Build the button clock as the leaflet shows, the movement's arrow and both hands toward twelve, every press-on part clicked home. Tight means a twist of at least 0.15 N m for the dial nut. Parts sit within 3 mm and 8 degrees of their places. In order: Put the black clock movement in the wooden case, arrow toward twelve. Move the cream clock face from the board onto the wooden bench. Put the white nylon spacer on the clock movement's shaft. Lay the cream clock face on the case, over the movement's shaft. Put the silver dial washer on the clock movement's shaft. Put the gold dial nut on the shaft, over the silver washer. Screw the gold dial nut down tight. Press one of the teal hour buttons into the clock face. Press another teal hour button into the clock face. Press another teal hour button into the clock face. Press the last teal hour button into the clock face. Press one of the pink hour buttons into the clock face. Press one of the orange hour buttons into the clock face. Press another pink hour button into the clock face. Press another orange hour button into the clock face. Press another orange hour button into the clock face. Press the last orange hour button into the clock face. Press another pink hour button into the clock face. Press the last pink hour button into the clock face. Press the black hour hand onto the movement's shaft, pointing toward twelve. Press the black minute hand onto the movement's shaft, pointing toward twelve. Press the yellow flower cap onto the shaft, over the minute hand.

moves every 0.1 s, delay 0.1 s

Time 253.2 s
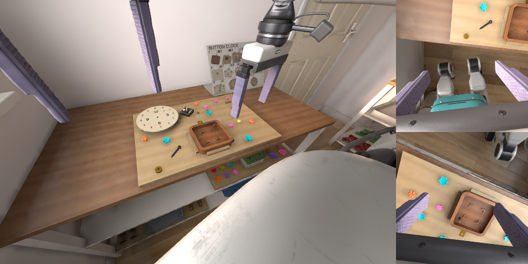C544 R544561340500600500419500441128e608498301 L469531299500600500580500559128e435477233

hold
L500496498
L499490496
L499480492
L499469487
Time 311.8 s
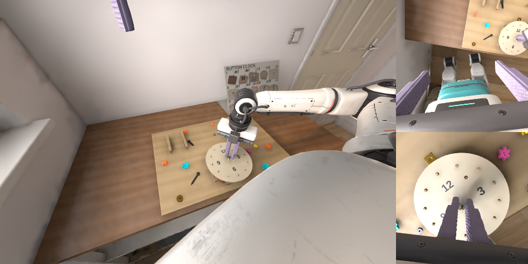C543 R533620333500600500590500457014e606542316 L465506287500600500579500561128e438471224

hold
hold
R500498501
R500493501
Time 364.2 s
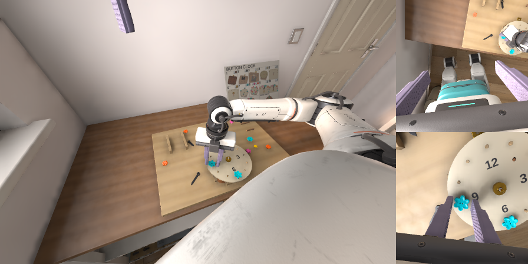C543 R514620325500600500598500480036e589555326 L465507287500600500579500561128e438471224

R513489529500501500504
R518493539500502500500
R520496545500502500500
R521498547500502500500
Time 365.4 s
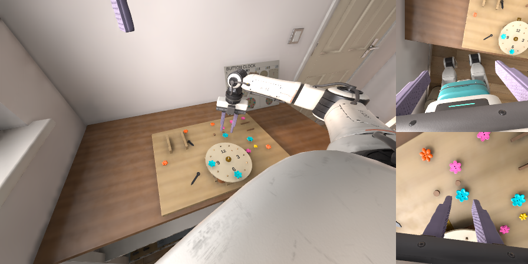C544 R537620375500600499596500473040e593550324 L465506288500600500580500560128e437471225

hold
hold
hold
hold
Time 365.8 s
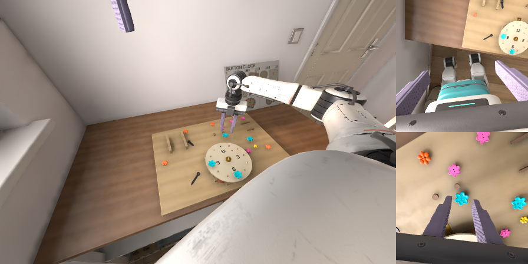C543 R536622376500600500596500473040e592551326 L465507287500600500579500561128e438471224

hold
R500506500
R500512499
R499516499
R499517500
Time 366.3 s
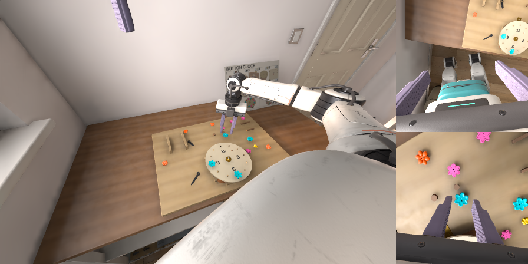C543 R536625375500600500596500473040e592551326 L465507287500600500579500561128e438471224

R500513500
R500508500
hold
hold
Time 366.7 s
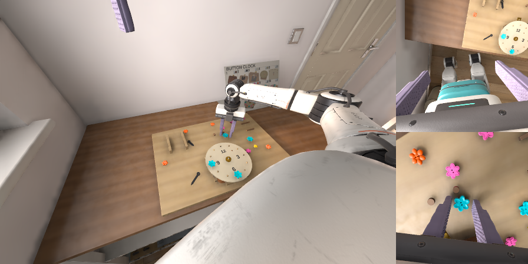C543 R536630375500600500596500473040e591553326 L465507287500600500579500561128e438471224

R500500500500501500480
hold
hold
hold
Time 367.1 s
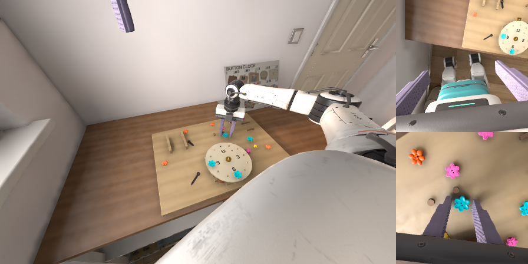C543 R536631375500600500596500473040e591553326 L465507287500600500579500561128e438471224

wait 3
R500500500500500500491
hold
hold
R499492499
R498483497
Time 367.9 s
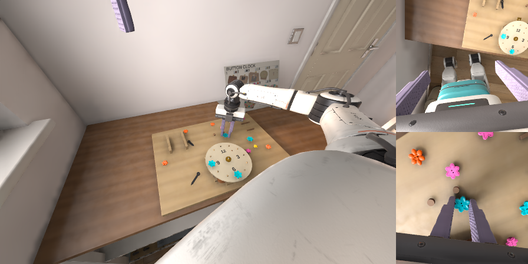C543 R536631375500600500596500473027e591553326 L465507287500600500579500561128e438471224

R495474487500498500500
R490470475500497500500
R486476464500496500500
R483485458499495500500
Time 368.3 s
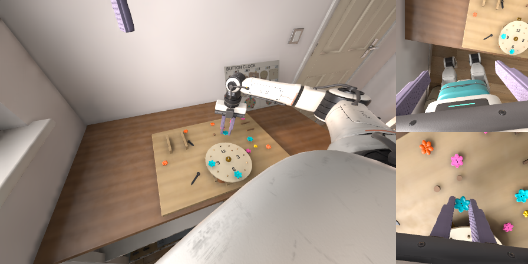C544 R535620369500600501596500474027e595550323 L465506288500600500580500560128e437471226

R484494459499495500500
R487501466499496500500
R492506479
R496508491499499500500
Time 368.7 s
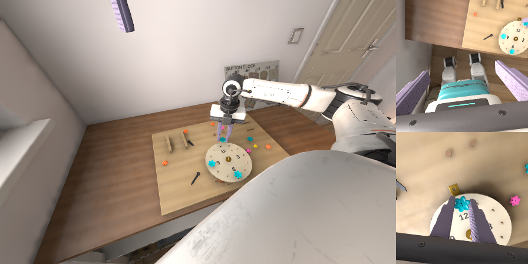C543 R527616352500600501598500482027e597548323 L465507287500600500579500561128e438472224

hold
hold
R500500500
hold
hold
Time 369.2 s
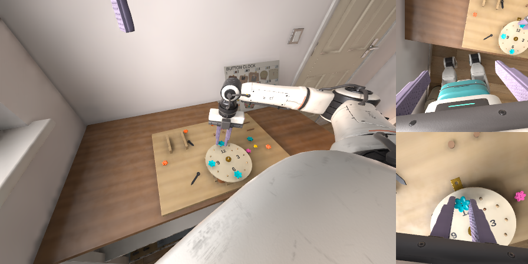C543 R526618350500600500598500483027e596549323 L465507287500600500579500561128e438471224

R500502500
R499504501
R499504501
R500505500
R500506500
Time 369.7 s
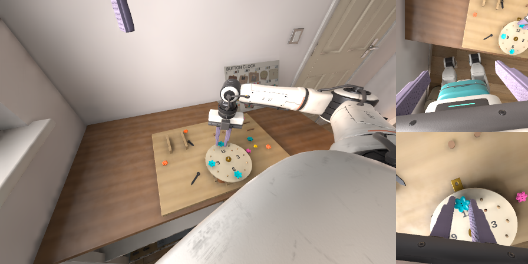C543 R526620350500600500598500483027e596550323 L465507287500600500579500561128e438471224

R500507500
R500507500
R500507500
hold
